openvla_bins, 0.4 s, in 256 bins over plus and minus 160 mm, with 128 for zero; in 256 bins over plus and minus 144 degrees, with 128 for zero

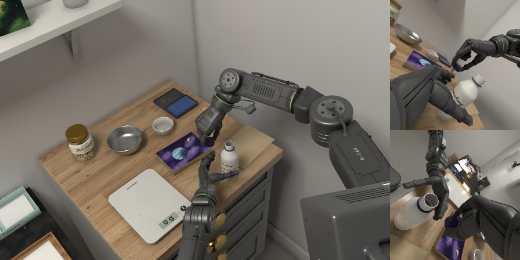R 44 32 1121, -1 64 77, -76 50 -42, 14, tips 13 21 105, 12 59 105, 6 36 57, -8 35 50, -18 34 46. L 85 99 1098, 76 -43 48, 65 50 -58, 81, tips 12 10 103, 18 -90 104, 3 -90 106, -11 -90 103, -24 -89 85. Camera 923, -8 -71 -70

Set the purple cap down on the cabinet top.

129 147 149 128 130 130 0 128 128 128 128 128 128 128 128 128 128 128 128 128 128 128 90 157 73 124 122 128 255 128 128 128 128 128 128 128 128 128 128 128 128 128 128 128
